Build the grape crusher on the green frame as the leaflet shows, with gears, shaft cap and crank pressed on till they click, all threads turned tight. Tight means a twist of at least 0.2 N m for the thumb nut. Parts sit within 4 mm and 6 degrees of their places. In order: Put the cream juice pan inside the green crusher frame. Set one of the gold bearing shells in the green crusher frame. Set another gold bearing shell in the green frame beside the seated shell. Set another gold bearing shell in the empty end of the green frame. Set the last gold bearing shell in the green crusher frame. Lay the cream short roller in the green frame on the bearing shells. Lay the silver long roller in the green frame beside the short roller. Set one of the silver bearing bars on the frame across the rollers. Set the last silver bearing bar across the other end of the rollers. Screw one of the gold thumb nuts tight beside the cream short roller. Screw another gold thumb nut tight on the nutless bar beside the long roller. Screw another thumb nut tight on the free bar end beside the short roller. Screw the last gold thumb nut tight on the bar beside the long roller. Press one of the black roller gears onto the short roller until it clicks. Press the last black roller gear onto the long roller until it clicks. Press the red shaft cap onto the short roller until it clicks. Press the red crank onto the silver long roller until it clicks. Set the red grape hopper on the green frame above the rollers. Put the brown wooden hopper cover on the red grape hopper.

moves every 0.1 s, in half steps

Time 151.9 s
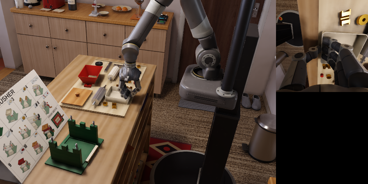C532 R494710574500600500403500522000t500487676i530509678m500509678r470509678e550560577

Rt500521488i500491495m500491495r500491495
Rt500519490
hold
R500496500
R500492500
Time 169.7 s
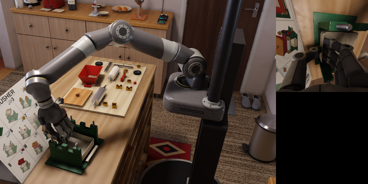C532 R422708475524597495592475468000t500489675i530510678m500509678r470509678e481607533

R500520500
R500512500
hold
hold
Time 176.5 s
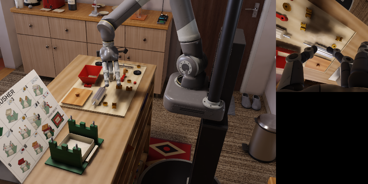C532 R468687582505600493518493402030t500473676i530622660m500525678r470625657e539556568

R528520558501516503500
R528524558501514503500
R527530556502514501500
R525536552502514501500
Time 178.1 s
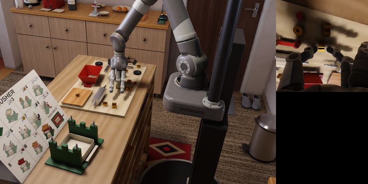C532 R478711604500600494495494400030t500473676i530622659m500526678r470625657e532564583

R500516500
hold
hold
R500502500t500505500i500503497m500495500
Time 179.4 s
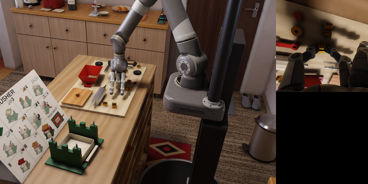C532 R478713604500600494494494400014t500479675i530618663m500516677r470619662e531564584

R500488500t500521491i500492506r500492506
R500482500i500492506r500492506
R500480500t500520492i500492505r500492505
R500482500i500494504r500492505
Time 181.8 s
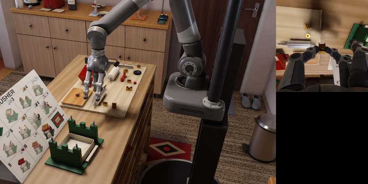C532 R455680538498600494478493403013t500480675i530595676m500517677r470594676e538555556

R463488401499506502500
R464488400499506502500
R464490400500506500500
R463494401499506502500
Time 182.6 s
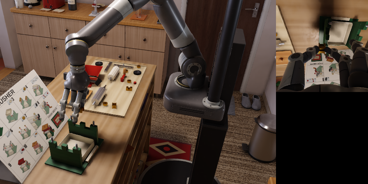C532 R439679494497600494470494405013t500480675i530595676m500517677r470594676e518564544

R484518453499502502500
R493510480
hold
hold
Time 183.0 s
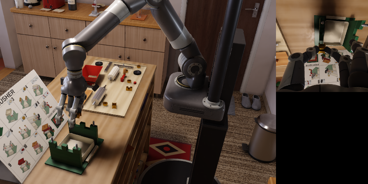C532 R438681490497600494469493405013t500480675i530595676m500517677r470594676e514566541

R500500500
R500504500
R500518500501502498500
R502534501502502497500
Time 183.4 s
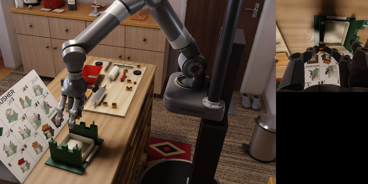C532 R438684490497600494468494405013t500480675i530595676m500517677r470594676e513567541

R500538500
R499530502
R501526503
R501524503
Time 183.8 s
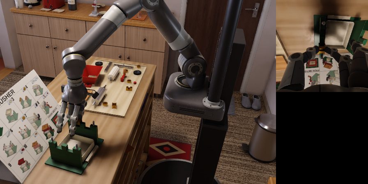C532 R438690490498600495468494405013t500480675i530595676m500517677r470594676e510570540

R500522500
R500518500
R500510500
hold
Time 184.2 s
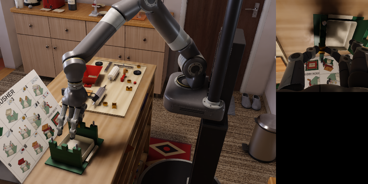C532 R438694490498600495468494405013t500480675i530595676m500516677r470594676e508571539

hold
Rt500515494m500478490
Rt500505498m500492497
Rt500499500m500501500
Rt500498500m500502500
Rt500497500m500503500
Rt500496500m500503500
Rt500494500i500514493m500506500r500514493
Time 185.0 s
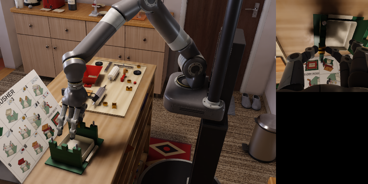C532 R438694490498600495468494405022t500475675i530595676m500521678r470595676e508571539

Rt500496500i500520489r500520489
Ri500522486
Ri500516489r500515490
Ri500511492r500512491
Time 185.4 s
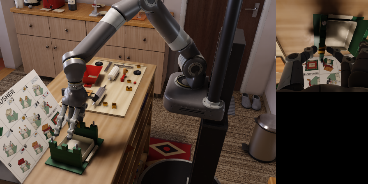C532 R438694490498600495468494405030t500472675i530618663m500525678r470615665e508571539

Ri500506495r500509493
Rr500505496
Ri500503497
hold
R500496500t500495500m500505500
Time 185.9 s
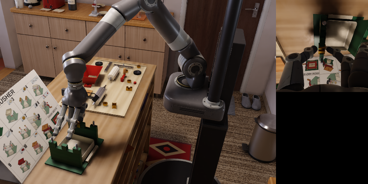C532 R438694490498600495468494405030t500472675i530622660m500525678r470624657e508571539

R501478503t500494500m500506500
R501456505501502498500
R502440513
R502436524498504499500
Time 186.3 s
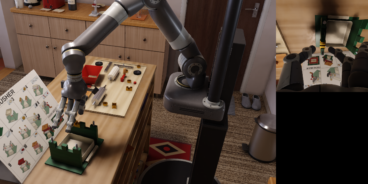C532 R438684492498600495467495406041t500467675i530622659m500531678r470624658e512568541

R501448557497508498500
R502462587497512498500
R500476602497516498500
R501484605497516498500
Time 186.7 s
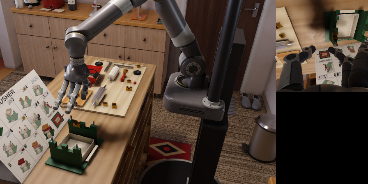C532 R438676511498600492457492410041t500467675i530622659m500531678r470624658e520563548

R501490605497518498500
R501494608497520498500
R500496607497520498500
R501498605497520498500
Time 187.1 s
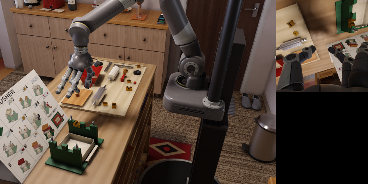C532 R438675534498599489444490417042t500467675i530622659m500531678r470624658e525560556

R501500605498520496500
R501500605498520496500
R500502607495522497500
R500504607495522497500
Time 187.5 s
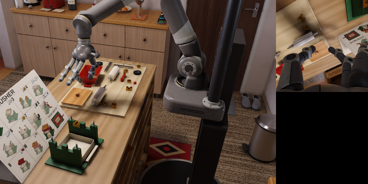C532 R437675558498599486431488428042t500467675i530622659m500531678r470624658e526560563

R500504607495522497500
R501506605495522497500
R501506605498522496500
R501508605498522496500
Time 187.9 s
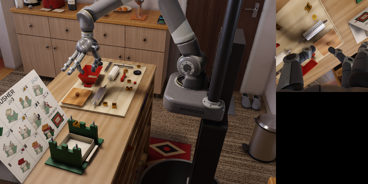C532 R437676581498598483420488441042t500467675i530622659m500531678r470624658e524563571

R501508605496522495500
R501510605496522495500
R500510607496522495500
R501512605495522497500
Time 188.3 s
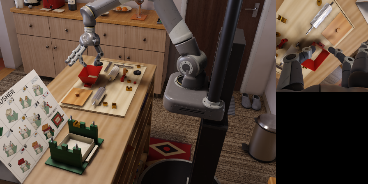C532 R436678605499598479411490456042t500467675i530622659m500531678r470624658e520569581

R502514603497520498500
R502514603498520496500
R499514604496518495500
R499518604496518495500
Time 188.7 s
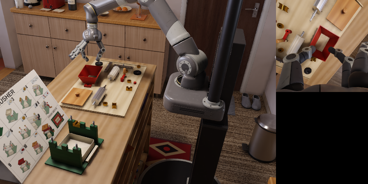C532 R436681628499597476405491470042t500467675i530622659m500531678r470624658e515579592

R501522605498518496500
R500524602498516496500
R500532598497514498500
R501546589498512499500
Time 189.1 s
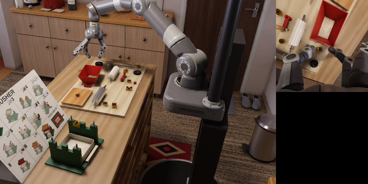C532 R436688651498596473402493482042t500467675i530622659m500531678r470624658e510594605

R500568558501508498500
R500584523
R498576503
R499554497
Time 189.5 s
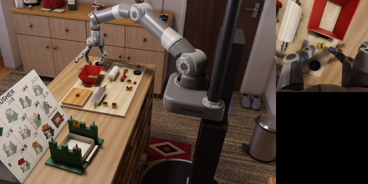C532 R436704656499596473401495485042t500467675i530622659m500531678r470624658e506607611

R501526498
hold
hold
R500500500
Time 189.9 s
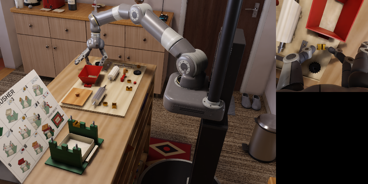C532 R436706656498596474401494485042t500467675i530622659m500531678r470624658e506608612

hold
R498508499
R499522497
R499532497
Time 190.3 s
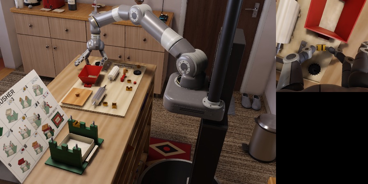C532 R436709656499596474401494485042t500467675i530622659m500531678r470624658e506609612

R500532500
R500524500
hold
R500506500499500502500
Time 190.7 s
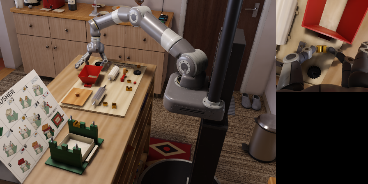C532 R436713656499597474401495485041t500467675i530622659m500531678r470624658e505611613

Rt500500501
hold
hold
R498508499
R498510499
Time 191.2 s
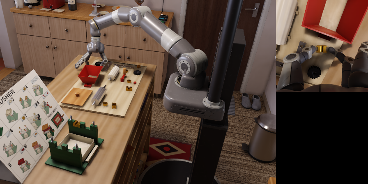C532 R436713656499596474401494485041t500467676i530622659m500531678r470624658e505611613

hold
hold
R498510499499500502500i500504496m500495501r500503497
Rt500507501m500488497
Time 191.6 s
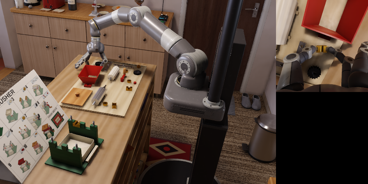C532 R436713656499596474401495485039t500467676i530622659m500529678r470625657e505611613

Rt500511501m500488497r500503497
Ri500504496m500488496r500503497
Rt500512500m500488496
Rt500514498r500503497
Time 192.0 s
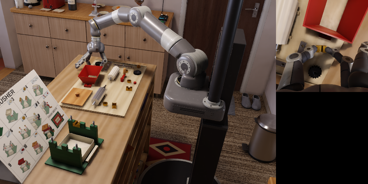C532 R436712656499596474401495485026t500471677i530622659m500520676r470625656e505611613

Rt500515497m500489496
Rt500516494
Rt500514494
Rt500511494
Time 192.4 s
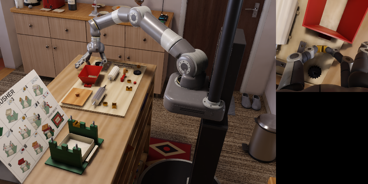C532 R436713656499596474401495485024t500474676i530622659m500521675r470626656e505611613

Rt500509494
hold
Rt500509495
R498504499t500510497
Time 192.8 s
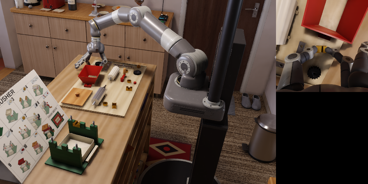C532 R436713656498596473401494485024t500473674i530622659m500520675r470626656e505611613

R498500499t500510499
R498492499t500510501
R498486499t500509502
R500480500t500508502
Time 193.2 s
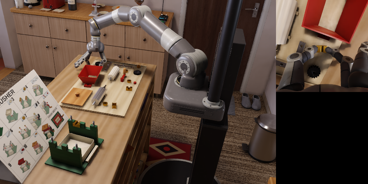C532 R435711656498596473401494485024t500474678i530622659m500521676r470626656e505610613

R500480500
R500488500
R500496500
hold
hold
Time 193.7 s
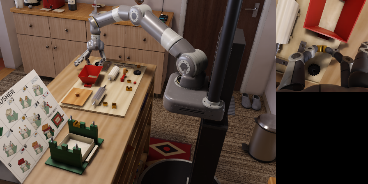C532 R435709656498596473401494485024t500474679i530622659m500521676r470626656e506609612

R500474500
R500448500
R502420501
R505410496
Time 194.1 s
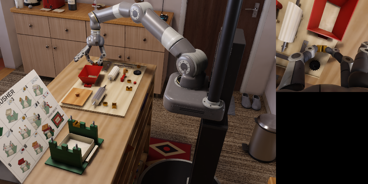C532 R436699656498596473401494485024t500474679i530622659m500521676r470626656e507605611

R518414481
R537430461499500497500
R554454444
R564476431499500497500
